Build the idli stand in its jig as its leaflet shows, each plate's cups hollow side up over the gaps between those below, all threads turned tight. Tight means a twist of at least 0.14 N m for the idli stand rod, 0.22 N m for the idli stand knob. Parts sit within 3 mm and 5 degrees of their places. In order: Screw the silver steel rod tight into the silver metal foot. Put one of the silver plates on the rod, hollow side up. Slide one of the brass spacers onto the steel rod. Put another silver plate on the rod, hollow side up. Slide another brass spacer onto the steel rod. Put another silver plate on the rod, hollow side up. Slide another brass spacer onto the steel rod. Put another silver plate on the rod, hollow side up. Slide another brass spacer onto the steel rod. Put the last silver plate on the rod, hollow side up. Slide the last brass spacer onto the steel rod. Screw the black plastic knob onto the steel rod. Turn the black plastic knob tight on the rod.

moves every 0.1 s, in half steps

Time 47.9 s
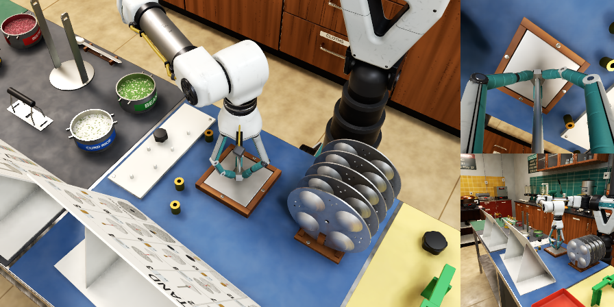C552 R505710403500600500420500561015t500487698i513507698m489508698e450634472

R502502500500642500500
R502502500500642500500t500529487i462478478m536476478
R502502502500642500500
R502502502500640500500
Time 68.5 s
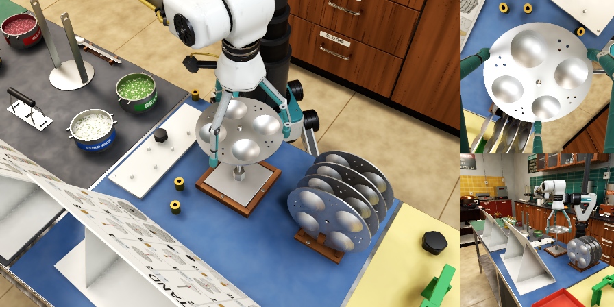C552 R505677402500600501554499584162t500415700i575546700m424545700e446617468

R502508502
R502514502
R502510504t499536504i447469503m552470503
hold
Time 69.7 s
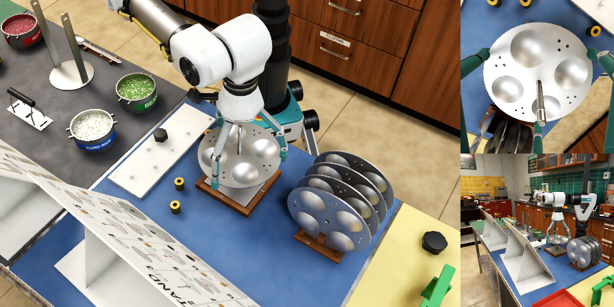C552 R505698402500600502554499584162t500415700i575545700m424545700e445624467

R500596504
R500572504
R502542502
R502518502
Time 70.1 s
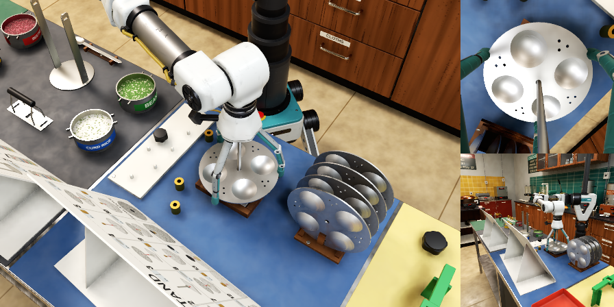C552 R505710402500600502554499584162t500415700i575545700m424545700e444630467

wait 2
R500502502500500500500t499527504i459477505m539477505
Rt500509502i486492504m513492504
Rt500499500i501500500m499500500
Rt500499500i501500500m499500500
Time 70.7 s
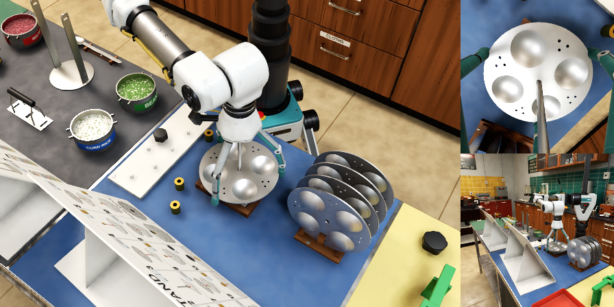C552 R505710402500600501554499584166t500413700i577547699m422547699e444630467

Rt500499500i501500500m499500500
Rt500498501i501501501m499501501
Rt500493501i504502501m496502501
Rt500492500i504502500
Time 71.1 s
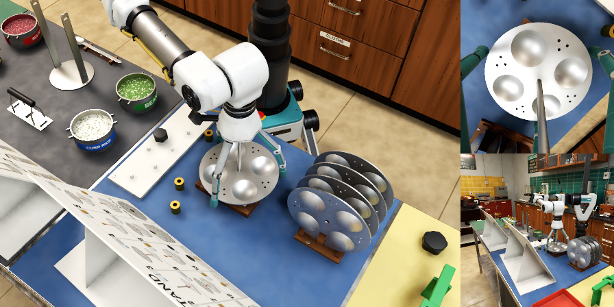C552 R505710402500600501554499584173t500408700i580548700m419548700e444630467

Ri503500500
Rm499499500
R500500504
R500480504
R500454504t500503500i498498500m502499500
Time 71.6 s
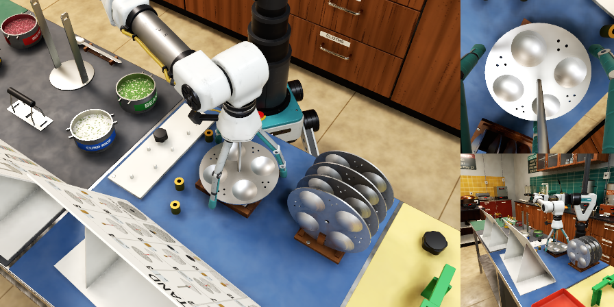C552 R505709402500600501554499584175t500404700i583548700m417548700e444630467

R502416504500502500500t500509500i493496500m507496500
R502386504500504500500t500511499i491495499m509495499
R502368504500508500500t500511499i491495499m509495499
R502362504500510500500t500511500i491495500m509495500
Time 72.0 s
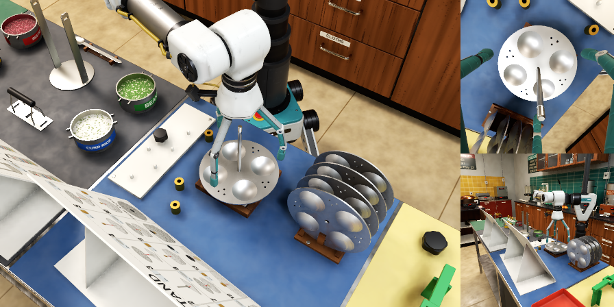C552 R505691402501600501557499582151t500418699i571541699m429541700e444624467

R502360504500512500500t500513500i490494500m510494500e514442503
R499368512500514500500t500513500i490494500m510494500e512444507
R488408541500522502500t500512500i490494500m510494500e481462519
R472460575500530502500t500513500i490494500m510494500e444488533
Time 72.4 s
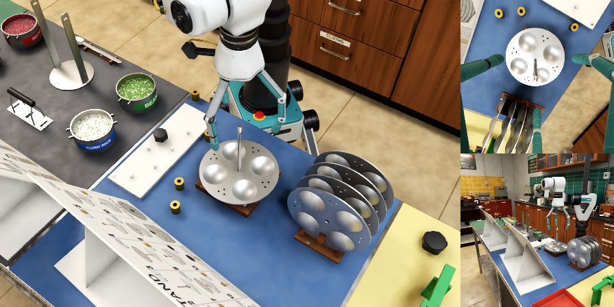C552 R504673404501600501563499578123t500434699i559534700m440534700e445615469

R459508600500536502500t500513500i490494500m510494500
R455536612500538500500t500512500i490494500m510494500
R454552618500538500500t500512500i490494500m510494500
R456558620502540500500t500512500i490494500m510494500
